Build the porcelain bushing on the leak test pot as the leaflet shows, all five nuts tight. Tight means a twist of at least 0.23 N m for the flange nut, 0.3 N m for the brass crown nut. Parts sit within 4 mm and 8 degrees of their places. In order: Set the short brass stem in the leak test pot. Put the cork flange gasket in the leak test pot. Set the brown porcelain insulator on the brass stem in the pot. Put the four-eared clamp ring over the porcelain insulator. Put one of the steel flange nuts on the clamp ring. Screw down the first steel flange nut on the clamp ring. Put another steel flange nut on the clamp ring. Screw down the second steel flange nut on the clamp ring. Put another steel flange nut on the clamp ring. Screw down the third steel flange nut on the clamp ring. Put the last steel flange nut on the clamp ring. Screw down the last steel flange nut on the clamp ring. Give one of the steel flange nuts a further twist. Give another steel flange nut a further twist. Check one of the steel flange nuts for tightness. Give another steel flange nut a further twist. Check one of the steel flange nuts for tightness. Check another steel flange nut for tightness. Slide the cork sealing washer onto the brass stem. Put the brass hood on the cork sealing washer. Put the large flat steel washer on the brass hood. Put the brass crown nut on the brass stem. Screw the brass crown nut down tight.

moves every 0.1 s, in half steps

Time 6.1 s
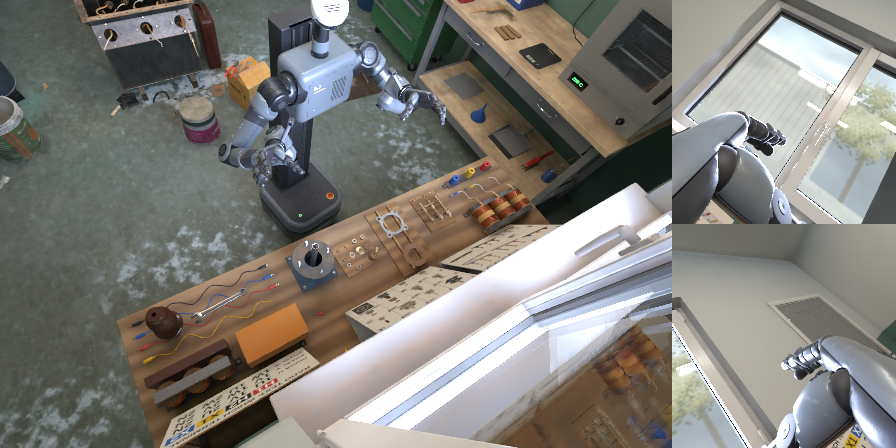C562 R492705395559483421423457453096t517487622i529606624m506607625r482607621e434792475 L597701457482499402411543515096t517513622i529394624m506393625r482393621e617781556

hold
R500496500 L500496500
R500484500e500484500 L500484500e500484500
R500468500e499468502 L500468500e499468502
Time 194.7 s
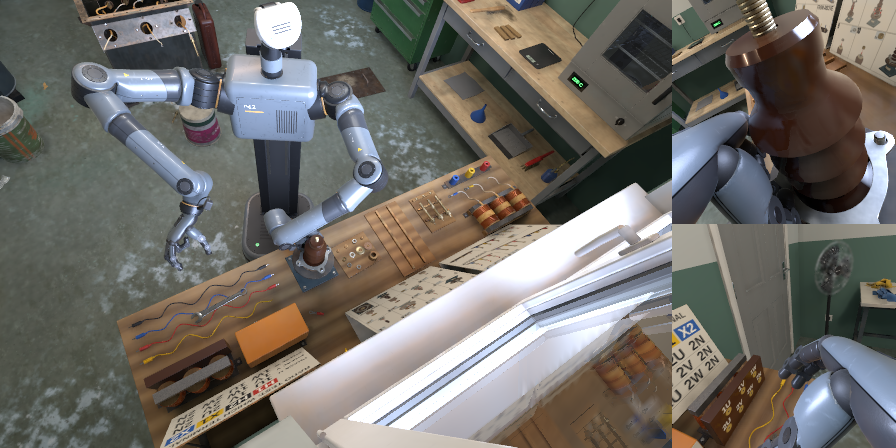C562 R428755347535577447416500445071t517502624i528591625m506591624r487540566e369677431 L516806386510598482416498446009t517473607i525438608m506456575r487460567e557714406

L487500518
L480500525
L489500534t497499500
L505500535
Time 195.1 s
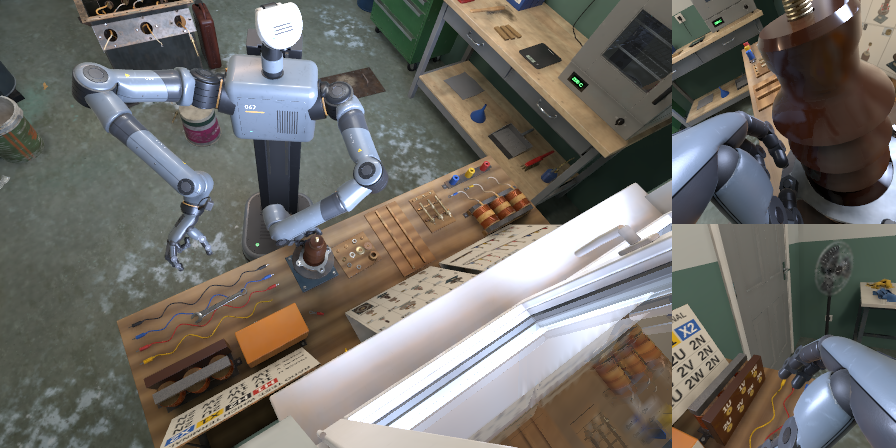C562 R428755347535577447416500445071t517502624i528591625m506591624r487540566e369677431 L513805390510598482416498446012t518474608i526435609m506456575r487460567e556714406

L505500513
L494502481t499498499
L486500468t500499499
L490500476t502501500
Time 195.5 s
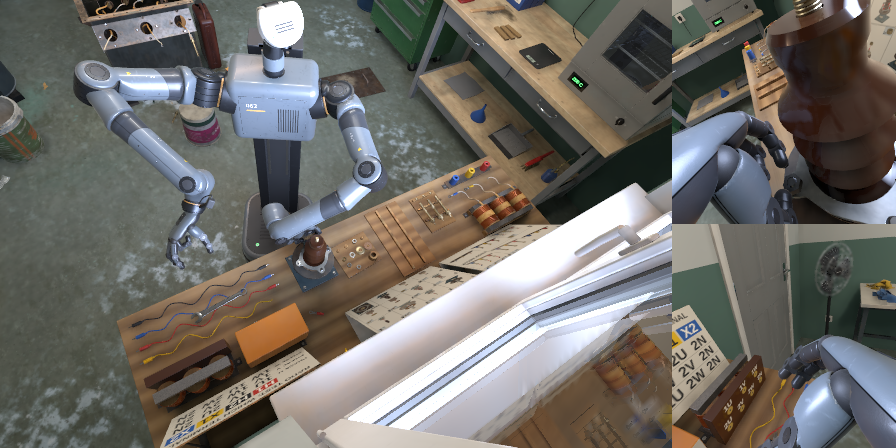C562 R429754348535577446416500445071t517502624i528591625m506591624r487540566e369677431 L513805390510598481416498446010t515472607i526435609m506456575r487460567e555715405

hold
hold
L499496504
L497482508
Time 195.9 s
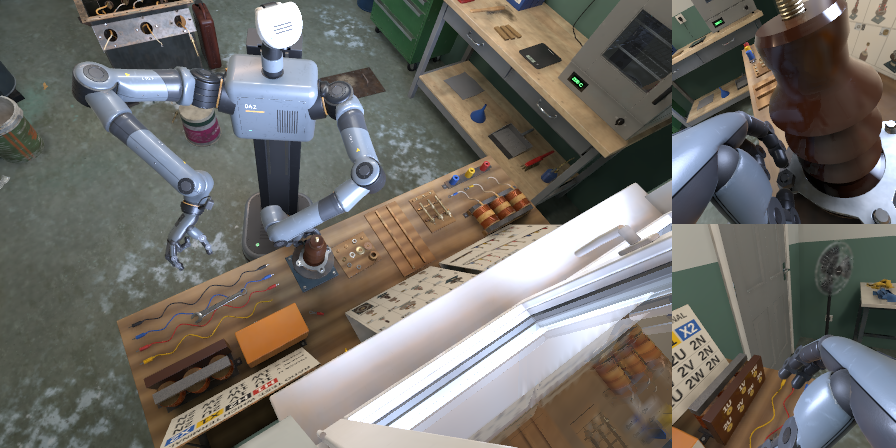C562 R428754348535577447416500445071t517502624i528591625m506591624r487540566e369677431 L512805389510598482416498446011t517473607i526435609m506456575r487460567e554715405

L494468513500498500500
L493462527500490500500
L499464540500482500500
L511470540500472500500
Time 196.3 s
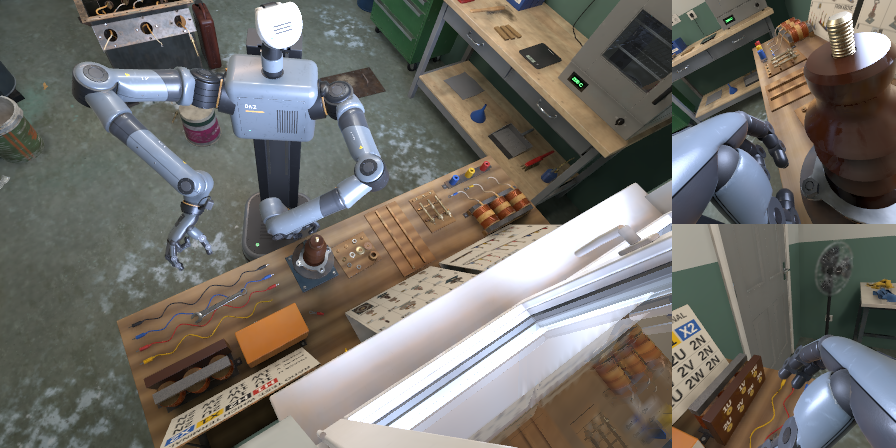C562 R428755347535577447416500445071t517502624i528591625m506591624r487540566e369677431 L511798394511598482420498440011t517473607i526435609m506456575r487460567e557712406

L525478530502466501500i500499500
L530484523502462501500
L531484522502462501500
L530484521502462501500
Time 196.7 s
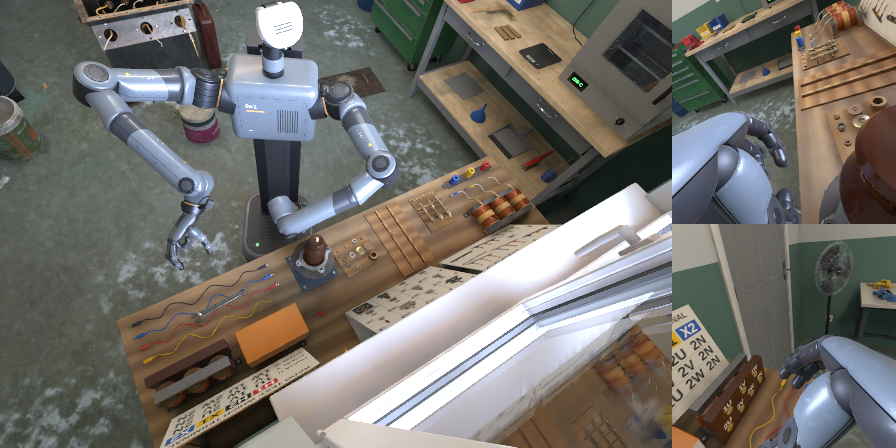C562 R428754348535577447416500445071t517502624i528591625m506591624r487540566e369677431 L517793400514598486439498421011t517473607i526434609m506456575r487460567e566711410

L530484521502462501500e540490523
L530486521502462501500
L530486521502464501500t501501500
L531488519502464501500
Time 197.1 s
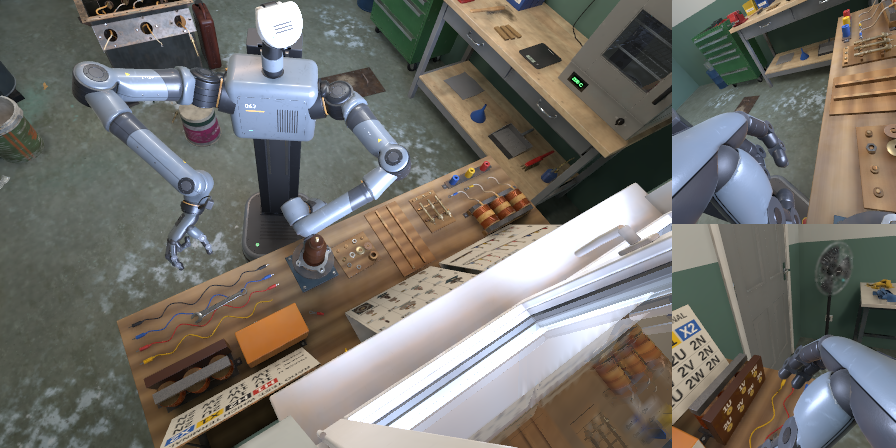C562 R428754348535577447416500445071t517502624i528591625m506591624r487540566e369677431 L523790405517598491464498407011t517473607i526434609m506456575r487460567e575709416

L532490517502462501500
L531494514502462501500
L531496512500462500500
L531500512500464500500
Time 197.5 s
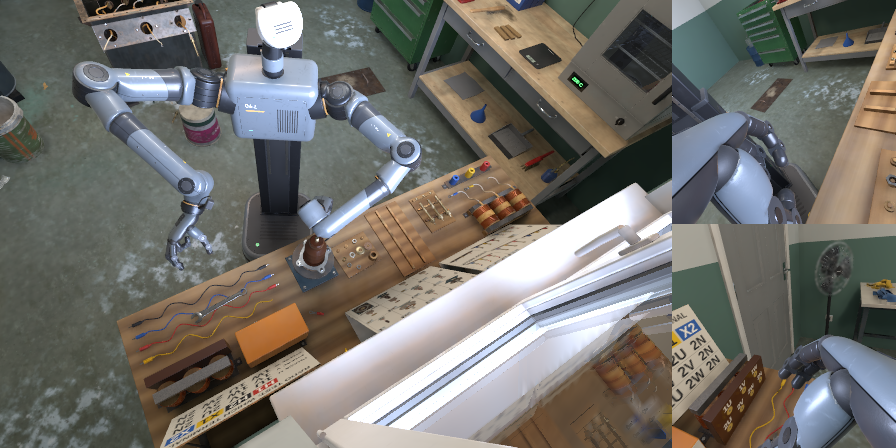C562 R428754348535577447416500445071t517502624i528591625m506591624r487540566e369677431 L530789408518598497492498400012t518474607i526434609m506456575r487460567e584708423

L529504511502464501500
L529506508502464501500
L529508503500462500500
L530512502500462500500
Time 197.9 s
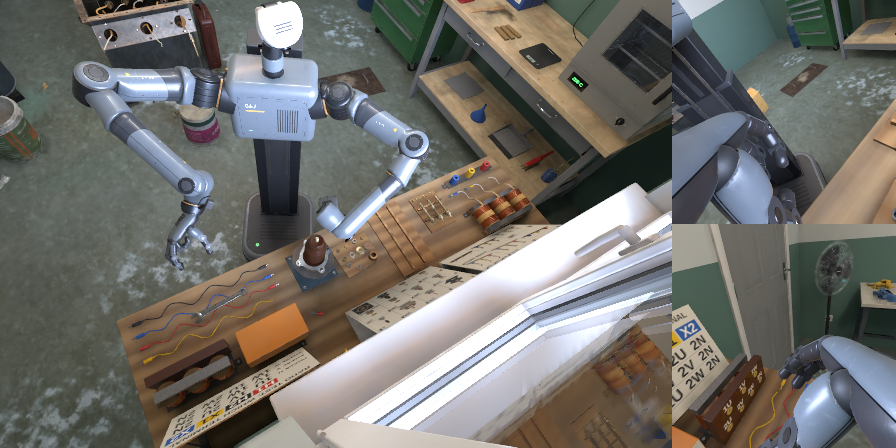C562 R428754348535577447416500445071t517502624i528591625m506591624r487540566e369677431 L537790410518598502520498402012t518474607i526434609m506456575r487460567e590707431

L529516501500462503500
L529518501500464503500
L528520498499464502500
L528522495499462502500
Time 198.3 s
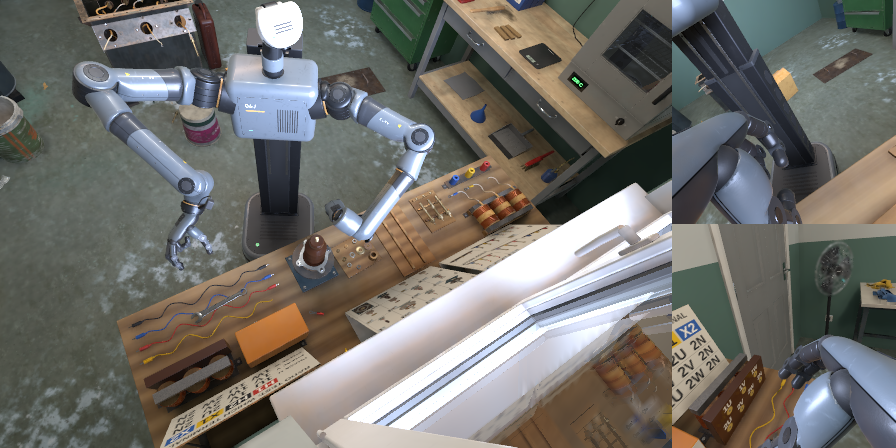C562 R428754348535577447416500445071t517502624i528591625m506591624r487540566e369677431 L543794410515599507546499411012t518474607i526434609m506456575r487460567e595707439

L528524495500462500500
L526526494500464500500
L527528492499464502500
L526528491499462502500
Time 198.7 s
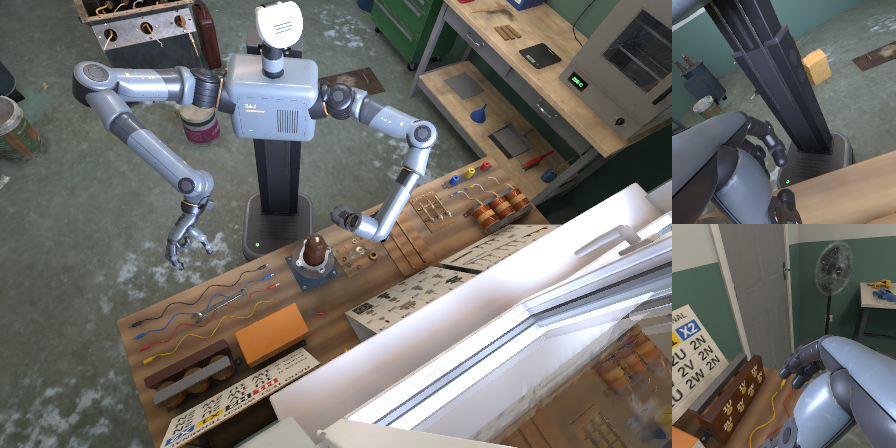C562 R428754348535577447416500445071t517502624i528591625m506591624r487540566e369677431 L549800409512599511569499428012t518474607i526434609m506456575r487460567e598709444

L526528491499462502500
L526530491499464502500
Re499500502 L527530492499464502500e507500517
L528528491499462502500
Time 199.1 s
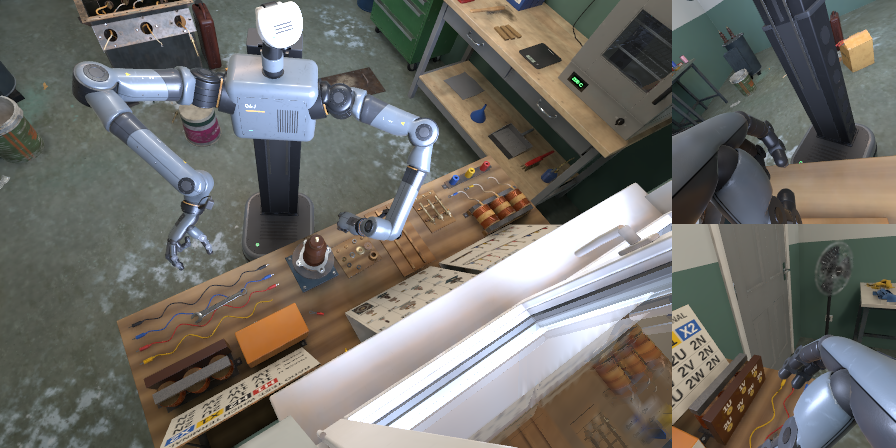C562 R428754348535577447416500445071t517502624i528591625m506591624r487540566e369677431 L555806407508599513587500450012t518474607i526434609m506456575r487460567e600710448

L527528489498462499500
L527530492498462499500
L527532492499462502500
L527532492499464502500
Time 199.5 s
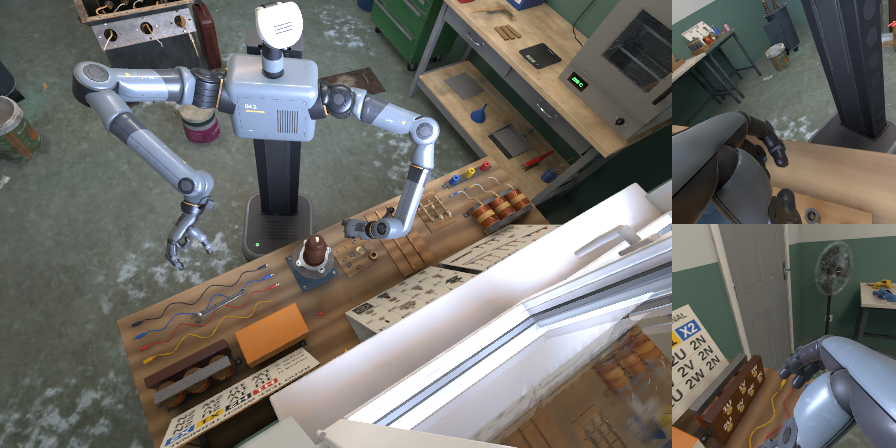C562 R428754348535577447416500445071t517502624i528591625m506591624r487540566e369677431 L561813405504599515597500477012t518474607i526434609m506456575r487460567e601711452

L526534491499464502500
L523542492497466500500
L513550495497472500500
L501548498500482500500
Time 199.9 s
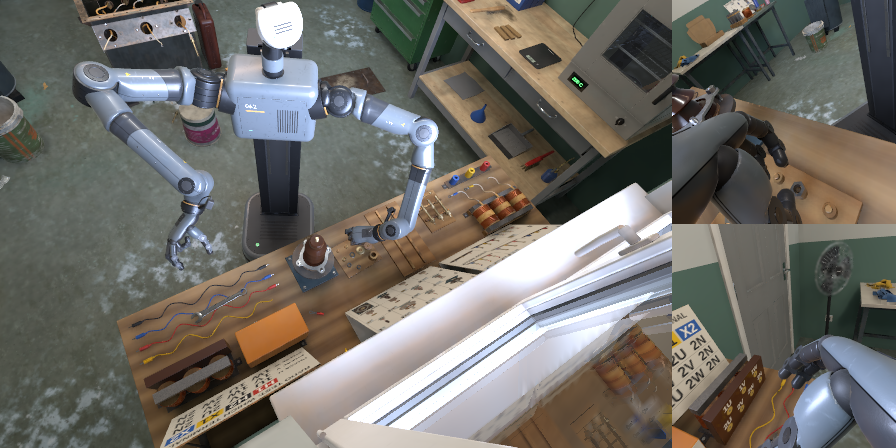C562 R428754348535577447416500445071t517502624i528591625m506591624r487540566e369677431 L565822403499599514600501502012t518474607i526434609m506456575r487460567e602715454

L492538501
L492520501
L497506500
L499500502
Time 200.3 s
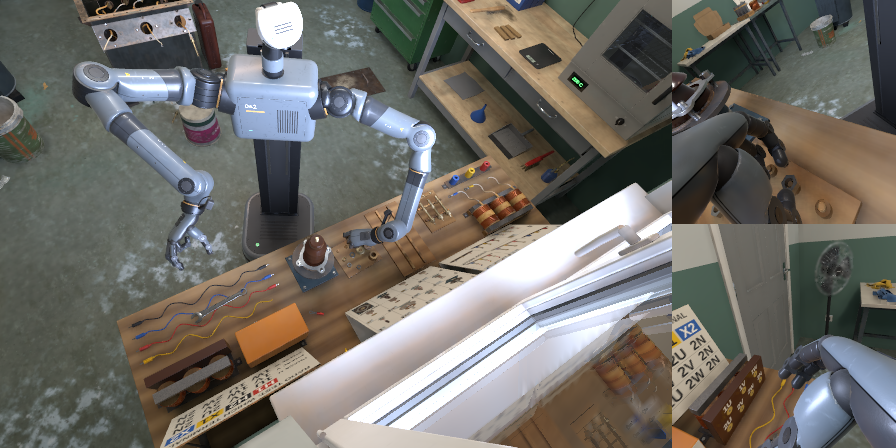C562 R428754347535577447416500445071t517502624i528591625m506591624r487540566e369677431 L564827403499599515600500505012t518474607i526434609m506456575r487460567e601719453

L499500502
hold
hold
hold
L500500497
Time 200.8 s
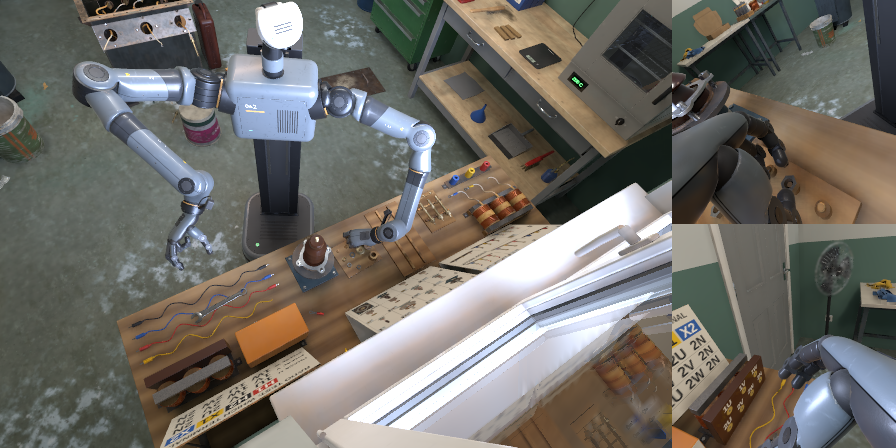C562 R428754348535577447416500445071t517502624i528591625m506591624r487540566e369677431 L564827403499599514600500505012t518474607i526434609m506456575r487460567e601719453

hold
L498498499
hold
L500500500
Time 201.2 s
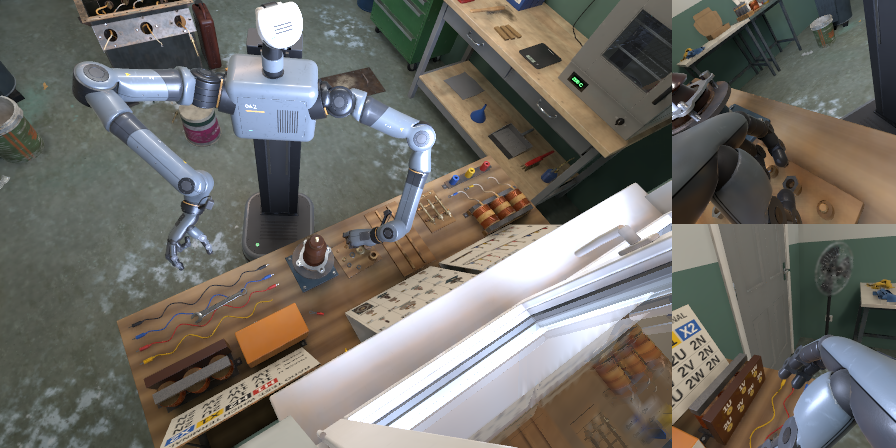C562 R428754348535577447416500445071t517502624i528591625m506591624r487540566e369677431 L564827403499599514600500505012t518474607i526434609m506456575r487460567e601719453

L499506502
L494516501
L494520498
L497520498
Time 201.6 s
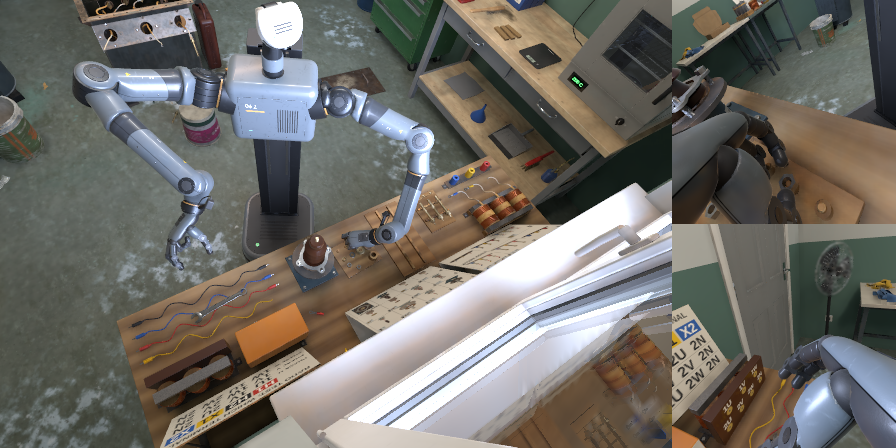C562 R428754348535577447416500445071t517502624i528591625m506591624r487540566e369677431 L563830403499599514600501505012t518474607i526434609m506456575r487460567e600721452

L500516500
hold
hold
Lt500498500i500503500
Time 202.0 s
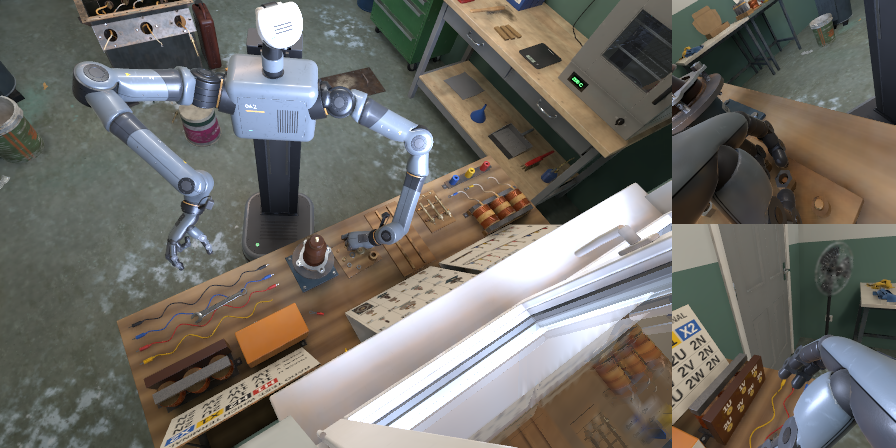C562 R428754348535577447416500445071t517502624i528591625m506591624r487540566e369677431 L563832403499599514600500505012t518474607i526434609m506456575r487460567e600722452

Lt500495500i500505500
hold
Li500505500
Lt500503500i500505500
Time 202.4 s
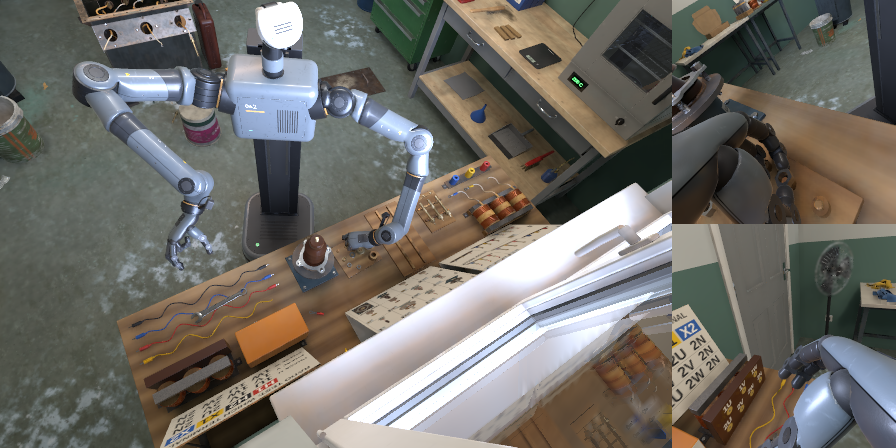C562 R428754348535577447416500445071t517502624i528591625m506591624r487540566e369677431 L563832403499599514600500505006t518470608i525439609m506456575r487460567e600722452

Lt500502499i500501499
Lt500498499i500502498m500500498r500500498
Lt501494498i500502498m500500497r500500497
Li500503498
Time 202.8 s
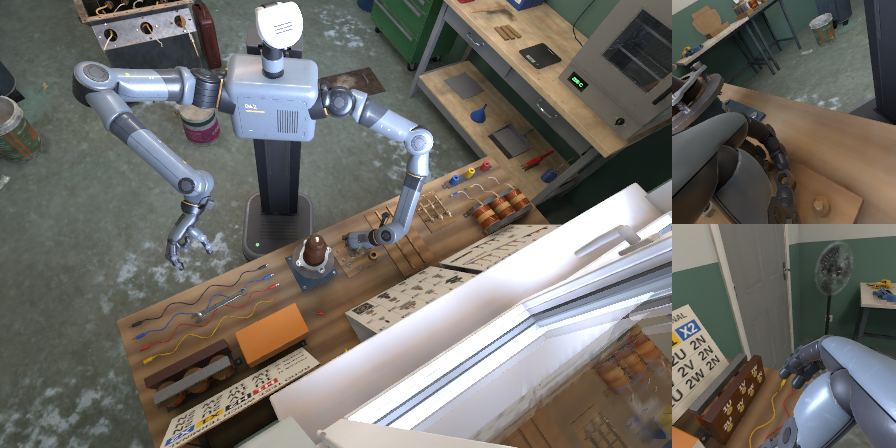C562 R428754348535577447416500445071t517502624i528591625m506591624r487540566e369677431 L563832403499599514600500505005t518470607i525440608m506456573r487460565e600722452

Lt501494498i500505498m500500497r500500497
Lt500495499m500500497r500500497
Lm500500497r500500497
Lm500500497r500500497
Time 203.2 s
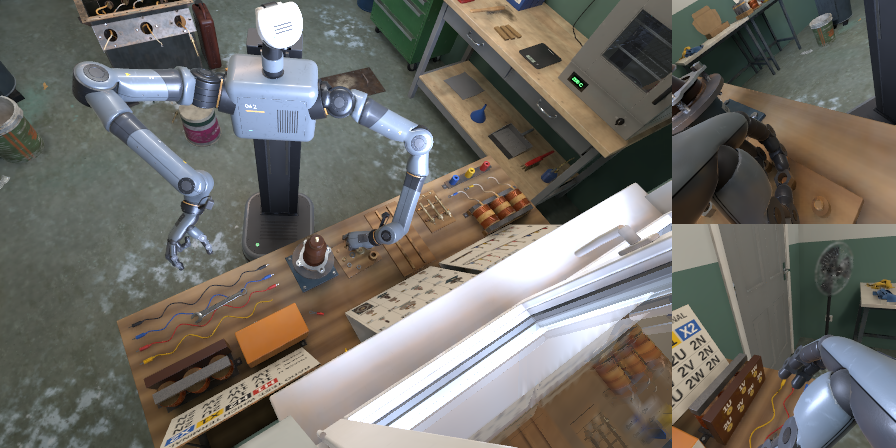C562 R428754348535577447416500445071t517502624i528591625m506591624r487540566e369677431 L563832403499599514600500505004t517469607i525441608m506456569r487460561e600722452

Lt501494498i500505498m500500497r500500497
L500492500m500500497
L500482500m500500497r500499498
L500470500
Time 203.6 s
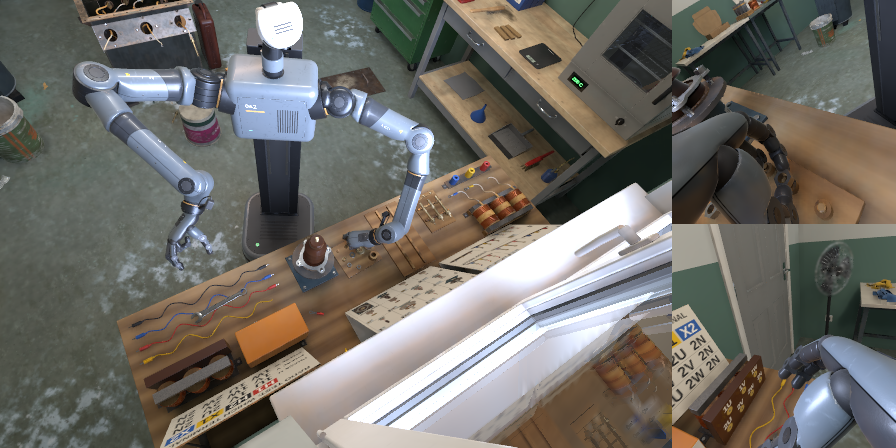C562 R428754347535577447416500445071t517502624i528591625m506591624r487540566e369677431 L563829403499599514600500505004t517469607i525441608m506456565r487459558e600721452

L498460496m500499498r500499499
L490448476500492500500
L483442451500482500500i499506498r500499499
L474448428500472500500
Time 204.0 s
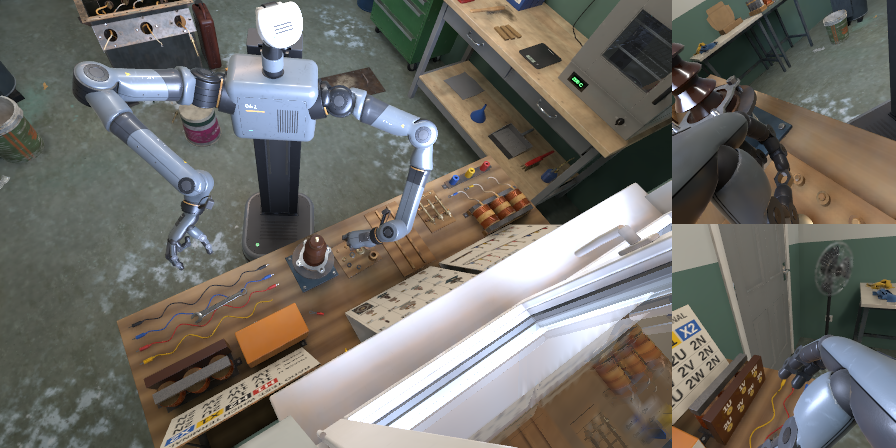C562 R428754348535577447416500445071t517502624i528591625m506591624r487540566e369677431 L560818396498599514599500514004t517469607i525441609m506455564r487458557e601715453

L466456416500468500500
L461460412500466500500
L457458414500464500500e488492468
L450458421500464500500e487486466
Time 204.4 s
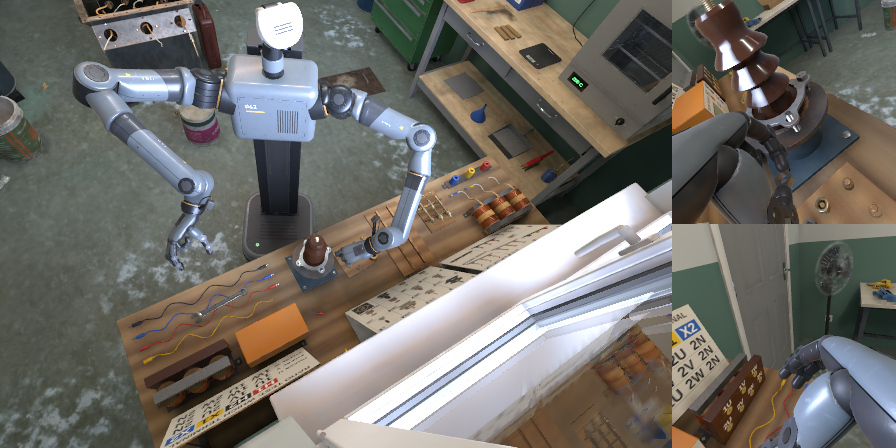C562 R428755347535577447416500445071t517502624i528591625m506591624r487540566e369677431 L551809377494599513592500540004t517469607i525441609m506455564r486458557e599714447

L444458427499466502500
L436458431499466502500
L431460438498466499500
L431466445498468499500
